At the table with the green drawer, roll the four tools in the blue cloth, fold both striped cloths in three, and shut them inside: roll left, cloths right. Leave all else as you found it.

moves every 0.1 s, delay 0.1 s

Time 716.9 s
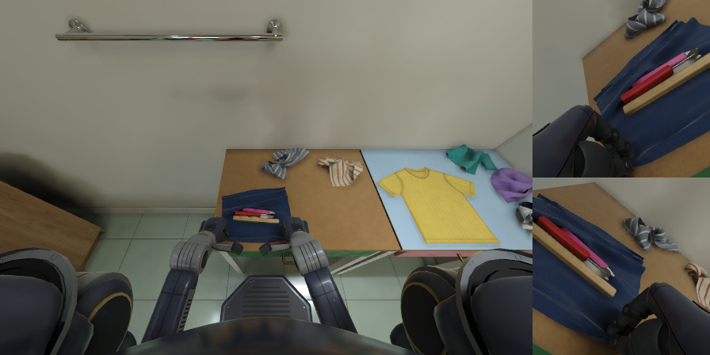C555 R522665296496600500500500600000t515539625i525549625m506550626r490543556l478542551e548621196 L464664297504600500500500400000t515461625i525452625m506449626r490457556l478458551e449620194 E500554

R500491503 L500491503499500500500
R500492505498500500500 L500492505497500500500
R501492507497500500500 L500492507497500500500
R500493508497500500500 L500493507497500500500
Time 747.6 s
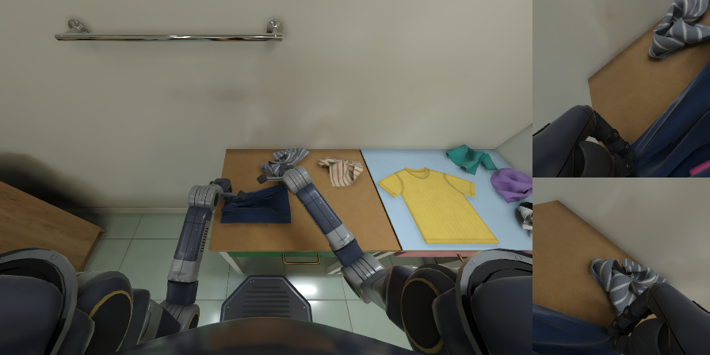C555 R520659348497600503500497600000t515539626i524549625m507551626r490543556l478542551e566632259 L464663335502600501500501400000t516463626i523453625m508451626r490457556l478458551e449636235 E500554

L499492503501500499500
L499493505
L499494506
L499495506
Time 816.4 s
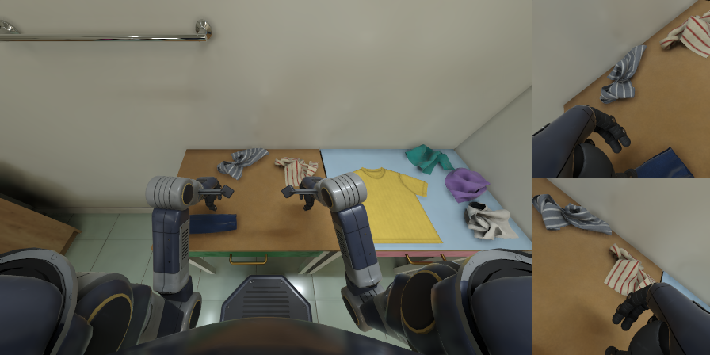C555 R532631319496599490498510599027t515526624i524568625m506568625r490540566l478539559e564632251 L458631319504599490501490400027t515474625i524432626m506432625r490460566l478461559e450633245 E500554

B500466500
B500477500
B500490500
hold
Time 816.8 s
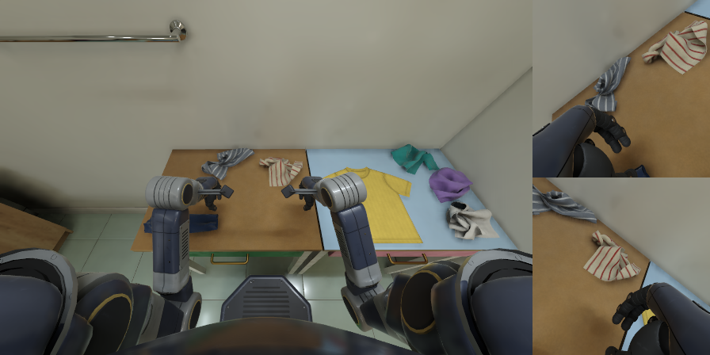C554 R531632319496599490499510599027t515526624i524568625m506568625r490540566l478539559e560633251 L457632319503599490500490400027t515474625i524432626m506432625r490460566l478461559e446634246 E500554

hold
hold
hold
hold
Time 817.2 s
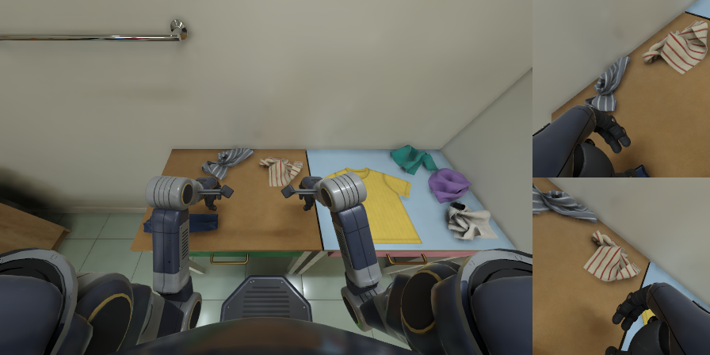C554 R532632319497599490499510599027t515526624i524568625m506568625r490540566l478539559e562633250 L458632319504599490500490400027t515474625i524432626m506432625r490460566l478461559e448634246 E500554

hold
hold
hold
R500500504t500504500i500497500m500497500 L502500501500501500500t500498500i500501500
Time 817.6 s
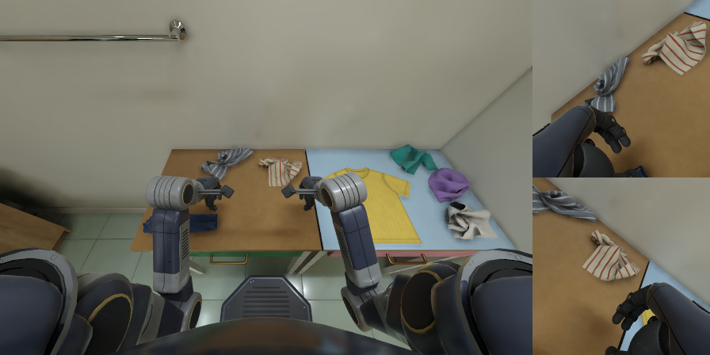C554 R532632319496599490499510599027t515526624i524568625m506568625r490540566l478539559e561633250 L458632319504599490500490400027t515474625i524432626m506432625r490460566l478461559e447634246 E500554

R502500510501498500500t500504499i500499500m500499500 L506501504500502500500t500494498i500503499m500503499r500500499
R503501518502497500500t500503500i500498500m500498500 L510503510501504500500t500497500i500503500m500503500r500500501
R504502526502496499500t500502500i500500501 L513504514501505500500t500497500i500502500m500501500r500499500
R503502531503495499500t501505499i500498500m500497499r500500498l501500499 L516505515501506501500t501494499i499503499m500502499r500500498l501500498
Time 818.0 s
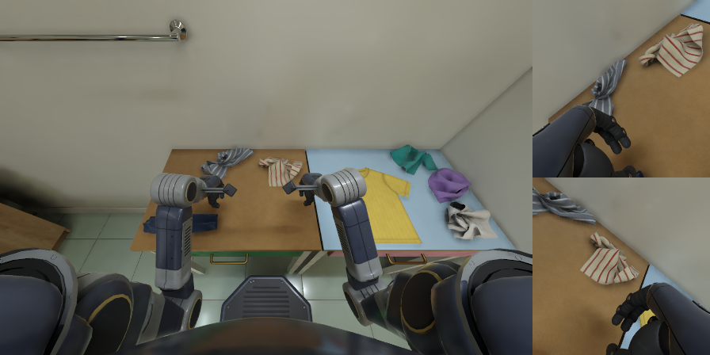C554 R533632324497600491497509600022t515529624i524566625m506566625r490540566l478539559e563632254 L460633322503599490497491401021t515470624i524435625m506434625r490460565l478461559e447634248 E500554

R504502533503495500500t501500500i500499500m500499500r500499500l501500500 L517505516502507501500t500499500i500501500m500501500r499500500l501500500
R504502533503495500500t500504499i500497499m500498500r500500499l501500499 L516504516502507500500t500502500r500500501
R504501533504495499500t500499501i500499500m500501501r500500501l500500501 L517504516501507500500
R504501533504495499500t500504499i500497499m500499499r500501499l500500499 L517505516501506500500l500500501
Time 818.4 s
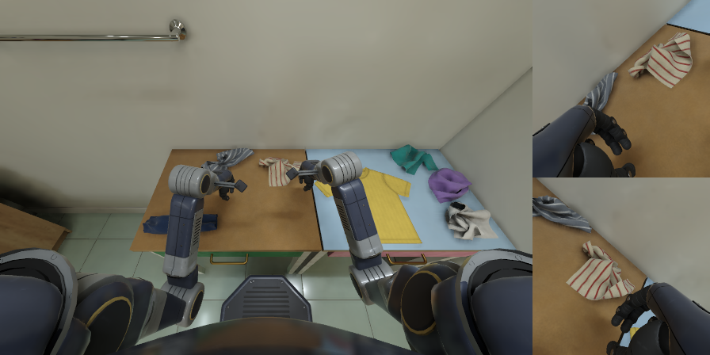C554 R535633339499600494489506599017t516532624i524564625m506564625r490540565l479539559e568629263 L468635329501600492487492401017t515468624i524436625m506436625r490460566l479461559e447633252 E500554

R504502533503495500500t499497501i500501501m500500501r500500501l500500501 L516505517502506500500
R504504532503494500500 L516505517502507500500
R503506532503493500500m500501501e510490517 L517505516501507500500
R502508532502492500500t500498500 L517504516501506500500
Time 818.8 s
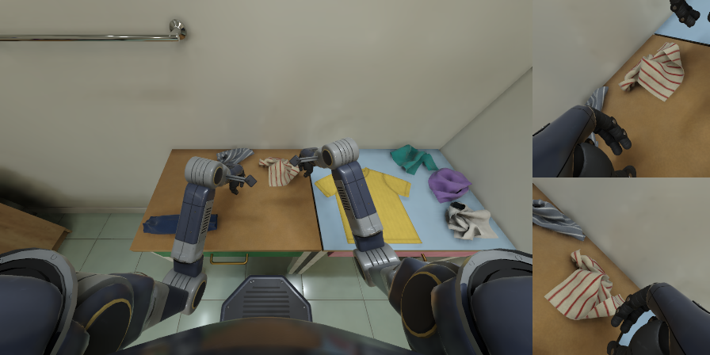C554 R537635354500600498480502598018t515531624i524564626m506564626r490540566l479539559e571626272 L475637337500600493476493403020t515470624i524436625m506436625r490459566l479461560e448632258 E500554

R502510531501491500500 L516504516502506500500
R502511531501490500500 L516505516502507500500
R502512531501490500500 L516505516502507500500
R501512529501490500500 L516504516502506500500
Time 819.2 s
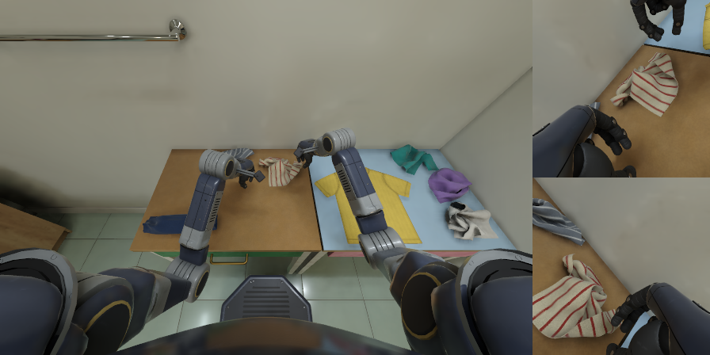C555 R538639369500600499467501594020t515529624i524564626m506565626r490540566l479539560e575620280 L483640345499600495467495406020t515470624i524436625m506436625r490459566l479461560e449631264 E500554

R501511526501491500500 L514504514501505500500
R500507519501493500500 L510503510501504500500
R500504512501496500500 L506501506501503500500
hold
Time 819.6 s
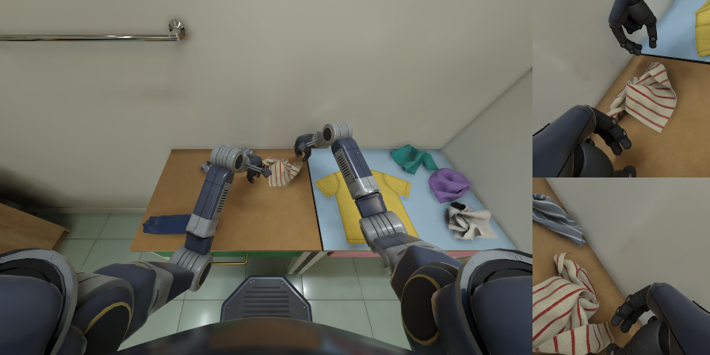C555 R538644380500600499455501589020t515529624i524564626m506565626r490540566l479539560e575615288 L489642351498600496459496409020t515470624i524436625m506436625r490459566l479461560e450629269 E500554

L500499499
hold
R500500499
hold
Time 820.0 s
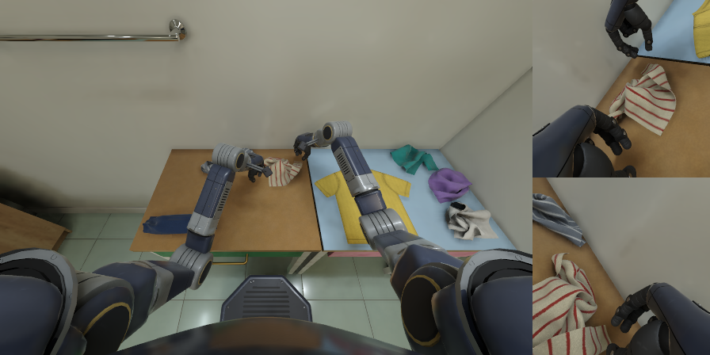C555 R538644382500600500454500589020t515529624i524564626m506565626r490540566l479539560e575614289 L489642352498600497458496409020t515470624i524436625m506436625r490459566l479461560e450629270 E500554

R498499497 L500500503501502500500
R497499494500502500500 L500500508501504500500
R495499490500505500500 L500499514502507501500
R493498487500506500500 L500499520502510502500
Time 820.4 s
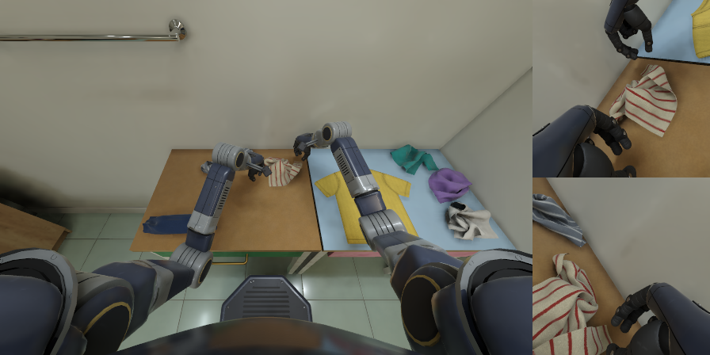C555 R538644381500600500455500589020t515529624i524564626m506565626r490540566l479539560e575615288 L490642354498600497455497411020t515470624i524436625m506436625r490459566l479461560e450628271 E500554

R493497484500507500500 L500499524503512502500
R492497484500508500500 L500499526503512501500
R492498483500508500500 L501499525503512501500
R491498483500508500500 L500499525504513502500
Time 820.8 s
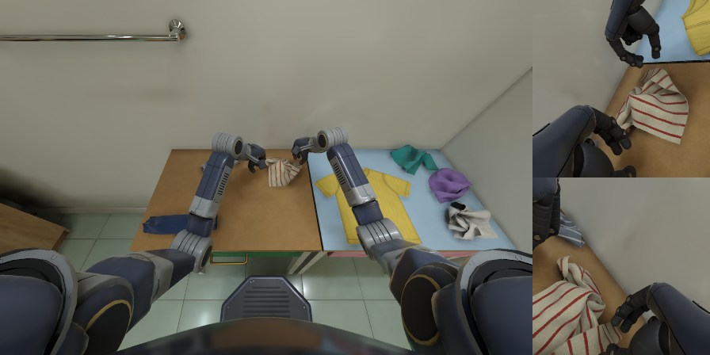C555 R535644375500600500465500594020t515529624i524564626m506565626r490540566l479539560e573619283 L490642365495600502440498420020t515470624i524436625m506436625r490459566l479461560e450624280 E500554

R491497483500508500500 L501501525504513502500
R491497484500508500500e497504494 L502504524503512502500
R492498484499508500500 L502509523503512502500
R493498484499508500500 L503513521504512502500
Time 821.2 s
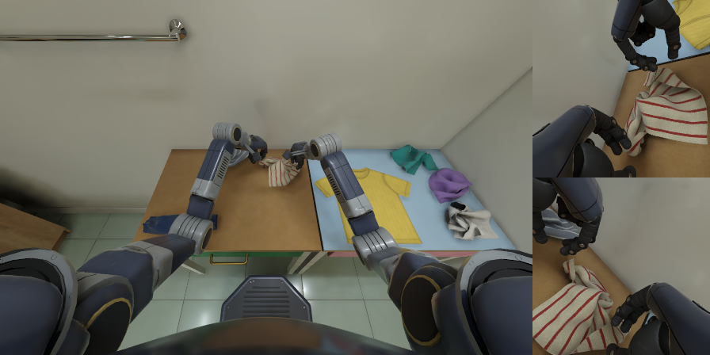C555 R531643368500600501477499597020t515529624i524564626m506565626r490540566l479539560e571622279 L491643376493599507426499433020t515470624i524436625m506436625r490459566l479461560e450618289 E500554

R492498484500507500500 L504515519504511501500
R493498485500507500500 L504515517503509501500
R495499489500505499500 L502511512502507501500
R496499493500503499500 L501506507502505501500
